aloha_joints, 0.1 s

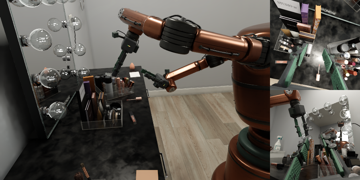R joints 72 9 -73 36 -142 -66 18, 679 243 116, 17 81 57, 90 -37 25, 40. L joints 98 93 -77 93 -102 84 68, 650 508 219, 35 36 -87, 71 -71 -1, 50. Torso joints 249. Camera -116 1161 564, 63 -65 -42, -73 -68 -5
[1.718, 1.617, -1.345, 1.620, -1.772, 1.473, 1.181, 0.36, 1.256, 0.154, -1.272, 0.630, -2.473, -1.152, 0.318, 0.29, 0.249]

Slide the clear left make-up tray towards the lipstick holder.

[1.723, 1.616, -1.339, 1.619, -1.772, 1.487, 1.179, 0.36, 1.256, 0.154, -1.272, 0.632, -2.473, -1.151, 0.318, 0.29, 0.249]
